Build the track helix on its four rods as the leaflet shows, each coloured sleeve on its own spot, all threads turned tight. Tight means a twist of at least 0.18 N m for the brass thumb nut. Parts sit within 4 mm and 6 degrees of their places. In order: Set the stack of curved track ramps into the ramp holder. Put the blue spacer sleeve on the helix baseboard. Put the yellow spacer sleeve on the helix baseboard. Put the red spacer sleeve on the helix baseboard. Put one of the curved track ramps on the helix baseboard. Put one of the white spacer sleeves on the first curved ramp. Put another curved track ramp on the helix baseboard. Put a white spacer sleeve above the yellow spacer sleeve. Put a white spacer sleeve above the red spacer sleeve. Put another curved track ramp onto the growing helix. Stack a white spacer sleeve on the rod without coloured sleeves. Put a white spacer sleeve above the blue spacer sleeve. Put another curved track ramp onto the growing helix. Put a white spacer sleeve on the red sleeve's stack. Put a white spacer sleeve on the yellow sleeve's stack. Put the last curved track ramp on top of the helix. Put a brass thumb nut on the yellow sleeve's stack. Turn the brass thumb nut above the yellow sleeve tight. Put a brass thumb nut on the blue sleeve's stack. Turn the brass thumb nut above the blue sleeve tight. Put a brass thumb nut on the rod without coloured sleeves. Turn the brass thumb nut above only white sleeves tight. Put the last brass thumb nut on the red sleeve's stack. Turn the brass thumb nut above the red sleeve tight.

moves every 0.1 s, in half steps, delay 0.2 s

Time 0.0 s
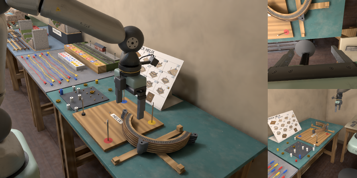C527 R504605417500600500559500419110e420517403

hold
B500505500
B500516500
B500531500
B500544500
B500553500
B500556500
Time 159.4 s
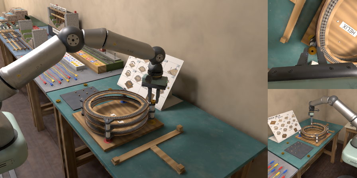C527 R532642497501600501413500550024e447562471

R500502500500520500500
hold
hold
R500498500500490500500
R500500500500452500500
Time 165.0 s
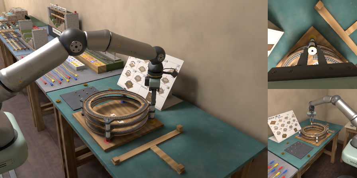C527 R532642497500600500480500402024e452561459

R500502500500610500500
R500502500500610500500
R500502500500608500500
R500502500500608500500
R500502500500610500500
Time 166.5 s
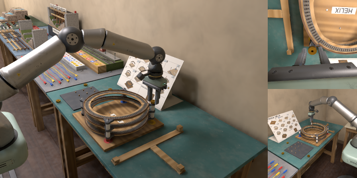C527 R532643497500600500430500571034e447563472

R500500500500394500500
R501498499500392500500
R500498500500390500500
R500500500500390500500
R500500500500392500500
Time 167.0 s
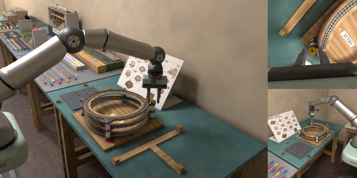C527 R532642497500600500400500495034e449562467

R500500500500392500500
R500500500500390500500
R500502500500390500500
R500502500499392501500
R500500500499392501500
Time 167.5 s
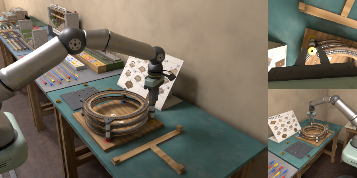C527 R532642497501600500455501411034e451561462

R500500500500390500500
R500498500500390500500
R500498500500392500500
R500500500500392500500
R499502499500392500500
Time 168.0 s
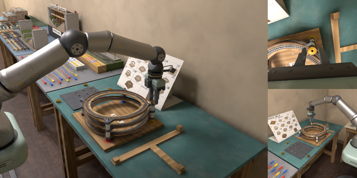C527 R532642497500600500554500416034e454562457

R500502500500390500500e514508475
R500500500500390500500
R501500499500392500500
R499500501500392500500
R500500500500392500500
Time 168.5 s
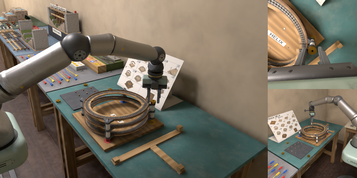C527 R532643497500600500600500504034e456563451

R500500500500392500500
R500500500500390500500
R500500500500390500500
R500500500500396500500
R500500500500416500500
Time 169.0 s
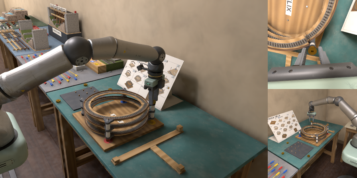C527 R532642497500600500537500593034e459566446

R500500500500442500500
R500500500500470500500
hold
hold
R500500500500500500466
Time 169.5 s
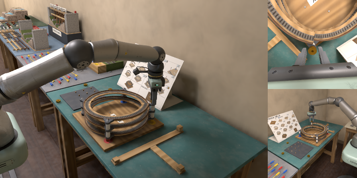C527 R532642497500600500491500600034e460567444

hold
hold
hold
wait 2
R500500500500548500500
R500500500500594500500e495494509
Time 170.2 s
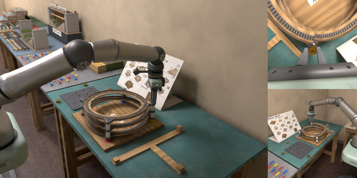C527 R532642497500600500491500600023e460567444

R500500500500608500500
R500500500500608500500
R500500500500608500500
R500500500500610500500
R500500500500610500500
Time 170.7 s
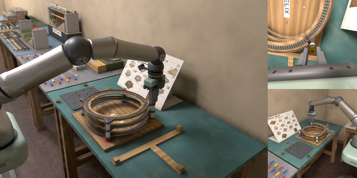C527 R532643497500600500577500564023e458565448

R500500500500608500500
R500500500500608500500
R500500500499610501500
R500500500499610501500
R500500500500608500500
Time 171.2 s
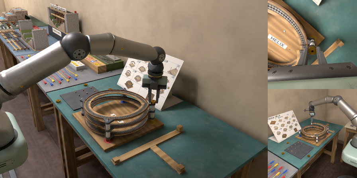C527 R532643497500600501597500475023e456563452

R500500500500608500500e492494512
R499500499500610500500
R500502500500610500500
R500502500500610500500
R500502500500608500500
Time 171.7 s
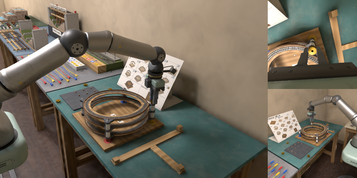C527 R532643497500600500527500404023e454561457

R500502500499608501500
R500502500499610501500
R500502500500610500500
R499502501500608500500
R499502501500608500500
